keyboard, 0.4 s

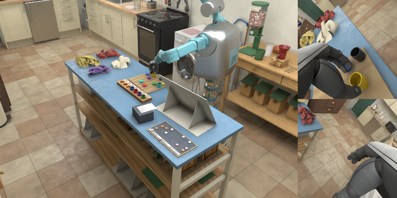R 321 603 2525, 0 100 0, -79 0 61, 96, tips 15 -12 123, 21 106 124, 4 106 125. L 44 1027 2026, 0 100 0, 68 0 -73, 43, tips 15 -18 124, 24 -75 125, 7 -76 126. Base. Camera 1090, 0 55 84, 100 0 0

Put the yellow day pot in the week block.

L> d1 f19 x12 thumb 0 -6 0 index 0 8 0 middle 0 9 -1
